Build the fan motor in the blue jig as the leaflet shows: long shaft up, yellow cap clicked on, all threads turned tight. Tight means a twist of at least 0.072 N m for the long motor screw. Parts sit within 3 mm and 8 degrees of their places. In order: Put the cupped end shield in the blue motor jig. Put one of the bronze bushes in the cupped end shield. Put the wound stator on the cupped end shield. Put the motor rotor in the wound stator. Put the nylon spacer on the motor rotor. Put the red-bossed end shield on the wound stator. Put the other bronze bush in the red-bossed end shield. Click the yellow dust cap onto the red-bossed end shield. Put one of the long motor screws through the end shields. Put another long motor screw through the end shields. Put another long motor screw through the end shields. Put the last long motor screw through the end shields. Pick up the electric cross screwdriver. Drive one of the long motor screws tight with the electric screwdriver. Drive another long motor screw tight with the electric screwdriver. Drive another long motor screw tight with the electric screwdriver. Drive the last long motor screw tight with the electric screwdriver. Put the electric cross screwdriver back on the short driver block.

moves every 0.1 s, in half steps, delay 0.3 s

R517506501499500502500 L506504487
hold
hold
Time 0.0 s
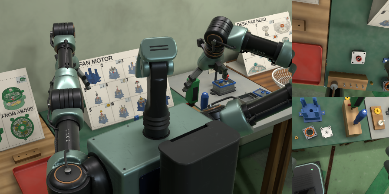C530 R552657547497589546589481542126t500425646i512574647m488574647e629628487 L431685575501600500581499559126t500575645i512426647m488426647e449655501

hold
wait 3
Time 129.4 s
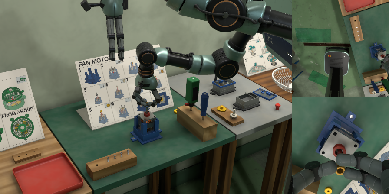C530 R503711592502600508408499540003t500487630i512503628m488511631e579667601 L478611509499600501480499598126t500575645i512426647m488426647e553579491

hold
hold
hold
R501512498
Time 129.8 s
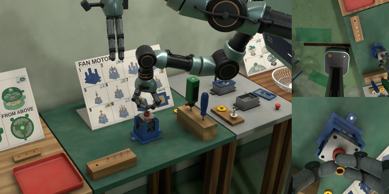C530 R503712592502600508408498540003t500487630i512503628m488511631e579667601 L479611509499600501480499598126t500575645i512426647m488426647e553579491

R503526500
R504530498
R504522498
R504512498
hold
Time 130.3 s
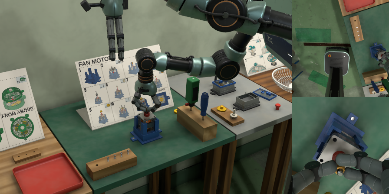C530 R503717592502600508408498540003t500487630i512503628m488511631e580667600 L479611509499600501480499598126t500575645i512426647m488426647e553579491

hold
hold
Rt500504498m500492496
Rt500502499m500497499
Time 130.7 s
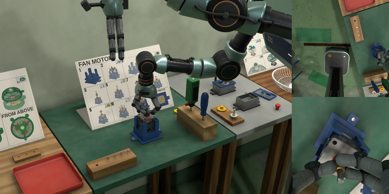C530 R503719592502600508408498540003t500487630i512503628m488511631e580667600 L479611509499600501480499598126t500575645i512426647m488426647e553579491

Rt500499500i500501500m500501500
Rt500498500i500502500m500502500
Rt500496500i500504500m500504500
Rt500495500i500505500m500504499
Rt500488501i500515502m500511500
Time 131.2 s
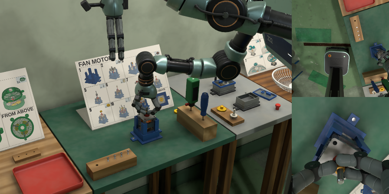C530 R503719592502600508408498540005t500486630i512503628m488512632e581667600 L479611509499600501480499598126t500575645i512426647m488426647e553579491

Rt500486499i500518502m500514499
Rt500490499i500517502m500511500
Ri500512501
Rt500499500
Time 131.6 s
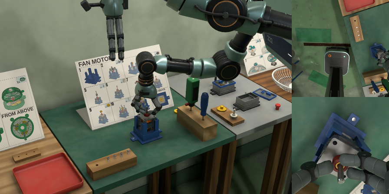C530 R503719592502600508408498540021t500478631i512512629m488519631e581667600 L479611509499600501480499598126t500575645i512426647m488426647e553579491

R501496498m500501500
hold
R501494498
R503494500
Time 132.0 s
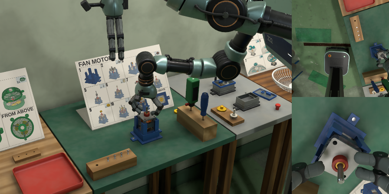C530 R503719592502600508408498540040t500471630i512527630m488528631e580667600 L479611509499600501480499598126t500575645i512426647m488426647e553579491

R503490500
R503486500
R503474497
R503462497
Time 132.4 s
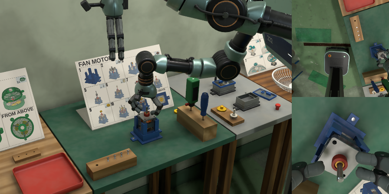C530 R503717592502600508408498540040t500471630i512527631m488528631e580667600 L479611509499600501480499598126t500575645i512426647m488426647e553579491

R504460501500502500500
R506464505500504503500
R511472512501510508500
R519480521501518511500
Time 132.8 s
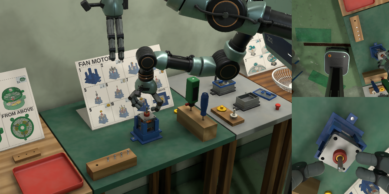C530 R503712592502600508408498540040t500471630i512527631m488528631e580667601 L479611509499600501480499598126t500575645i512426647m488426647e553579491

R524486531501526514500
R526488538500530516500
R526490540500532516500
R526494543498536514500
